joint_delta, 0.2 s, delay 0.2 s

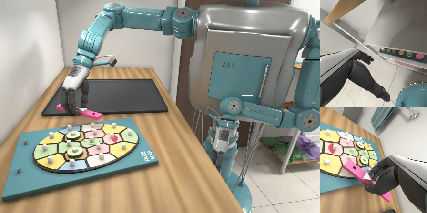R joints 58 95 -64 111 67 -41 33, 464 -484 873, 0 0 -100, 100 -8 0, 22, tips 15 26 124, 24 63 125, 6 64 125. L joints 16 10 -75 109 -20 -93 73, 267 -21 654, -14 0 -99, -99 0 14, 96, tips 15 12 123, 21 -106 124, 4 -106 125. Torso joints 241. Base. Camera 975 -53 1181, -87 -26 -42, -31 95 6

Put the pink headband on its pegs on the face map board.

R567265562306336276687485t501508498i499496499m500497498 L500500500500501500500500 B500500500
